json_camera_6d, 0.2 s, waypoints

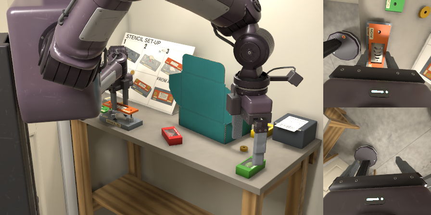R 177 79 942, 1 93 38, 19 37 -91, 110. L -166 -10 1815, 1 93 38, 67 -29 69, 49. Base. Camera 753, -1 -93 -38
{"right": {"position": [0.177, 0.079, 0.942], "rotation": [0.982, -0.076, 0.171, 0.187, 0.371, -0.909], "gripper": 0.110}, "left": {"position": [-0.166, -0.010, 1.815], "rotation": [-0.745, -0.246, 0.620, 0.667, -0.288, 0.688], "gripper": 0.049}, "base": [0.000, 0.000, 0.000]}

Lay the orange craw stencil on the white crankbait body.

{"right": {"position": [0.177, 0.079, 0.942], "rotation": [0.982, -0.077, 0.171, 0.187, 0.372, -0.909], "gripper": 0.110}, "left": {"position": [-0.165, -0.010, 1.813], "rotation": [-0.745, -0.246, 0.620, 0.667, -0.287, 0.688], "gripper": 0.040}, "base": [0.000, 0.000, 0.000]}
